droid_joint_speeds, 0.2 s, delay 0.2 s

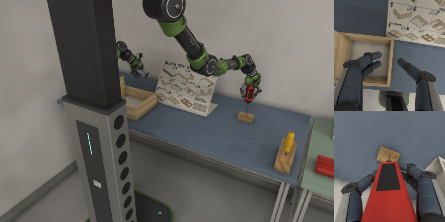R joints 18 34 50 -29 -55 -126, 681 -452 172, 5 4 -100, -49 87 1, 35, tips 0 -26 144, 12 26 146, -12 26 146. L joints 4 -17 124 42 -81 79, 460 170 253, 50 1 -87, 2 -100 0, 34, tips 0 26 145, 12 -25 147, -12 -25 147. Torso joints 773. Base. Camera -800 -754 905, 74 44 -50, 51 -86 -1

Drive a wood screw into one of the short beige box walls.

[0.00, 0.00, -0.01, 0.00, 0.01, 0.00, 0.84, 0.000, 0.000, 0.000, 0.000, 0.000, 0.000, 0.000, 0.000, 0.000, 0.00, 0.00, 0.00, 0.00, 0.00, 0.00, 0.73, 0.000, 0.000, 0.000, 0.000, 0.000, 0.000, 0.000, 0.000, 0.000, 0.000, 0.000, 0.000, 0.00]
